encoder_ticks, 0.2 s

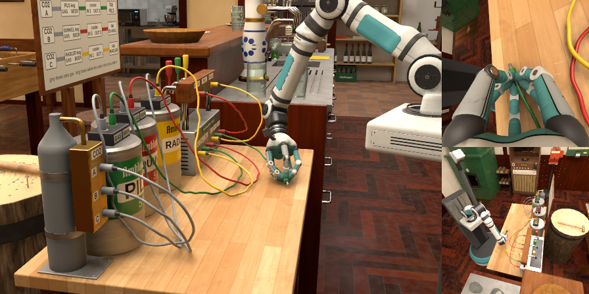R joints 1 51 105 37 65 19, 439 131 23, -48 55 -68, 45 -51 -73, 9, tips 0 -13 143, 12 -4 143, 9 8 144, -9 8 144, -12 -4 143. Torso joints 632. Base. Camera -279 1492 547, 56 -79 -27, -82 -58 0
2058,2630,3243,2468,2784,2263,9,0,-13,143,12,-4,143,9,8,144,-9,8,144,-12,-4,143,632,0,0,2048

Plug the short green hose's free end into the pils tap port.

2058,2603,3255,2464,2796,2273,0,0,-6,139,-2,1,134,-3,-4,134,3,-4,134,1,1,134,632,0,0,2048
